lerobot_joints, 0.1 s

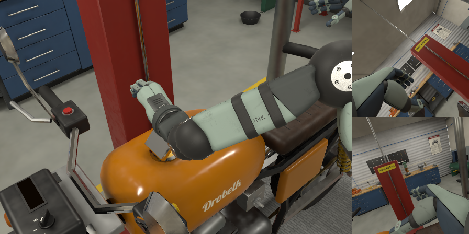R joints 144 68 78 128 55 16 31, 503 -189 1336, 55 76 -35, 82 -56 6, 81, tips 13 -10 103, 18 89 104, 3 90 105, -11 90 102. L joints 143 -9 -42 105 -59 41 -11, 631 261 1241, 71 -17 -68, -67 11 -73, 45, tips 13 -10 104, 17 -67 105, 4 -68 105, -10 -68 102. Torso joints 791. Camera 105 602 1719, 60 -47 -64, -66 -75 -6
{"right_j1.pos": 144.5, "right_j2.pos": 68.5, "right_j3.pos": 77.8, "right_j4.pos": 128.1, "right_j5.pos": 55.5, "right_j6.pos": 15.8, "right_j7.pos": 31.4, "right_grip.pos": 100, "right_thumb_x.pos": 12.5, "right_thumb_y.pos": -10.3, "right_thumb_z.pos": 103.3, "right_index_x.pos": 17.8, "right_index_y.pos": 89.0, "right_index_z.pos": 104.3, "right_middle_x.pos": 3.3, "right_middle_y.pos": 89.6, "right_middle_z.pos": 105.3, "right_ring_x.pos": -10.6, "right_ring_y.pos": 89.9, "right_ring_z.pos": 102.2, "left_j1.pos": 143.0, "left_j2.pos": -9.3, "left_j3.pos": -41.8, "left_j4.pos": 104.9, "left_j5.pos": -59.0, "left_j6.pos": 40.9, "left_j7.pos": -10.8, "left_grip.pos": 55, "left_thumb_x.pos": 12.9, "left_thumb_y.pos": -10.2, "left_thumb_z.pos": 104.4, "left_index_x.pos": 17.5, "left_index_y.pos": -66.8, "left_index_z.pos": 105.4, "left_middle_x.pos": 3.5, "left_middle_y.pos": -67.9, "left_middle_z.pos": 105.3, "left_ring_x.pos": -10.3, "left_ring_y.pos": -68.0, "left_ring_z.pos": 102.1, "t1.pos": 790.6}

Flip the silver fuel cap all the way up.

{"right_j1.pos": 144.4, "right_j2.pos": 68.6, "right_j3.pos": 77.8, "right_j4.pos": 128.3, "right_j5.pos": 55.4, "right_j6.pos": 16.0, "right_j7.pos": 31.4, "right_grip.pos": 100, "right_thumb_x.pos": 12.5, "right_thumb_y.pos": -10.3, "right_thumb_z.pos": 103.3, "right_index_x.pos": 17.8, "right_index_y.pos": 89.0, "right_index_z.pos": 104.3, "right_middle_x.pos": 3.3, "right_middle_y.pos": 89.6, "right_middle_z.pos": 105.3, "right_ring_x.pos": -10.6, "right_ring_y.pos": 89.9, "right_ring_z.pos": 102.2, "left_j1.pos": 139.7, "left_j2.pos": -10.1, "left_j3.pos": -31.1, "left_j4.pos": 104.4, "left_j5.pos": -47.8, "left_j6.pos": 54.7, "left_j7.pos": -9.3, "left_grip.pos": 45, "left_thumb_x.pos": 12.9, "left_thumb_y.pos": -13.8, "left_thumb_z.pos": 104.5, "left_index_x.pos": 17.5, "left_index_y.pos": -61.8, "left_index_z.pos": 105.4, "left_middle_x.pos": 3.5, "left_middle_y.pos": -62.9, "left_middle_z.pos": 105.3, "left_ring_x.pos": -10.3, "left_ring_y.pos": -63.0, "left_ring_z.pos": 102.1, "t1.pos": 791.7}
